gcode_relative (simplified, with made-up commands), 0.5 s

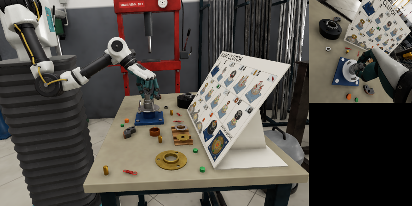R 472 -348 958, 1 0 -100, 88 -47 1, 21, tips 15 28 124, 24 64 125, 6 65 125, -10 43 56, -22 42 51. Base. Camera 344 -1102 1185, 19 93 -32, 97 -22 -5

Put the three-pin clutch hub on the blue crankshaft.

G91 G1 X-0.2 Y0.3 Z-1.6 A0.0 B0.0 C0.0 S35.5
M100 (thumb) -3.7 -43.2 14.7
M100 (index) 3.0 27.8 7.7
M100 (middle) 1.3 27.1 7.8
M100 (ring) 0.1 -0.3 1.7
